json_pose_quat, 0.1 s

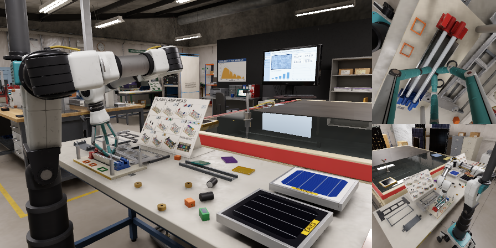R 282 158 50, 20 3 -98, 96 17 20, 11, tips 0 -13 199, 9 7 199, -9 6 199. Base. Camera -93 -925 374, 59 79 -18, 80 -60 -2
{"arm": {"position": [0.282, 0.158, 0.050], "rotation": [0.067, 0.638, 0.763, 0.074], "gripper": 0.011, "thumb": [0.000, -0.013, 0.199], "index": [0.009, 0.007, 0.199], "middle": [-0.009, 0.006, 0.199]}, "base": [0.000, 0.000, 0.000]}

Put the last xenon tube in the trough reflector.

{"arm": {"position": [0.282, 0.158, 0.045], "gripper": 0.000, "thumb": [0.000, -0.008, 0.198], "index": [0.007, 0.003, 0.198], "middle": [-0.007, 0.003, 0.198]}}
